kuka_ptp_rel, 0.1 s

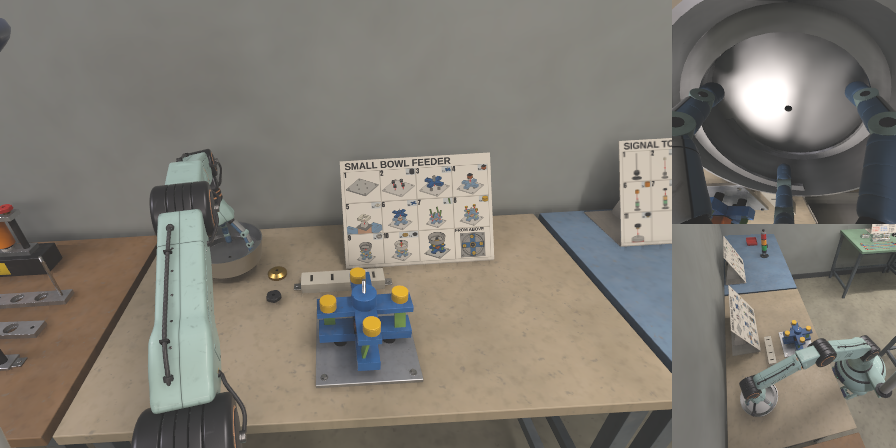R joints -12 48 47 -8 83 59, 600 109 62, -12 -13 -98, 70 -71 0, 129, tips 0 -72 147, 64 37 148, -62 36 148. Torso joints 160. Base. Camera -315 -204 718, 84 0 -54, -3 -100 -5

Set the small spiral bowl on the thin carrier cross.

PTP_REL {A1 -0.08, A2 0.06, A3 -0.09, A4 -0.05, A5 0.05, A6 0.09}
GRIP(141.9)
SET_base({forward -4.5, left -1.4, turn_left -0.02})
